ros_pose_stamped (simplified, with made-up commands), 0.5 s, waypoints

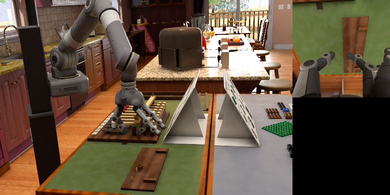R 213 -592 139, -1 1 -100, 78 -63 -1, 37, tips 0 -31 176, 30 125 157, 0 29 178, -30 122 159. Base. Camera -164 -1785 627, 34 90 -27, 93 -37 -6
pose: {position: {x: 0.2126, y: -0.5921, z: 0.1386}, orientation: {x: -0.903, y: -0.429, z: 0.000, w: 0.005}}
gripper: {position: 0.0371}
thumb: {thumb_x: 0.0000, thumb_y: -0.0313, thumb_z: 0.1756}
index: {index_x: 0.0303, index_y: 0.1245, index_z: 0.1568}
middle: {middle_x: 0.0000, middle_y: 0.0292, middle_z: 0.1781}
ring: {ring_x: -0.0303, ring_y: 0.1221, ring_z: 0.1593}
base: {forward: 0.0000, left: 0.0000, turn_left: 0.000}

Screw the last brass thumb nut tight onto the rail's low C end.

pose: {position: {x: 0.2143, y: -0.6662, z: 0.0860}, orientation: {x: -0.881, y: -0.473, z: 0.001, w: -0.001}}
gripper: {position: 0.0373}
thumb: {thumb_x: 0.0000, thumb_y: -0.0314, thumb_z: 0.1755}
index: {index_x: 0.0303, index_y: 0.1240, index_z: 0.1568}
middle: {middle_x: 0.0000, middle_y: 0.0293, middle_z: 0.1781}
ring: {ring_x: -0.0303, ring_y: 0.1258, ring_z: 0.1557}
